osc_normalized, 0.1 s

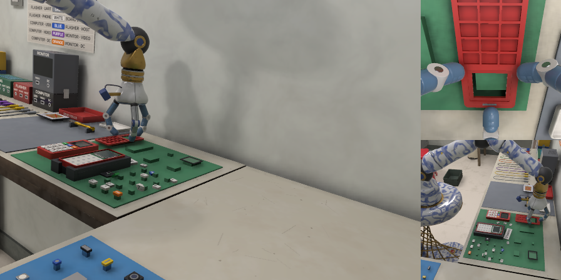R 634 -51 872, 0 -2 -100, 57 82 -1, 56, tips 0 -37 140, 31 19 141, -30 17 140. Base. Camera -83 -678 1122, 86 45 -24, 49 -86 13

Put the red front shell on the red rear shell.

[-0.017, -0.007, 0.019, 0.000, 0.000, 0.000, 0.42, 0.000, 0.000, 0.000, 0.000, 0.000, 0.000, 0.000, 0.000, 0.000, 0.000, 0.000, 0.000]
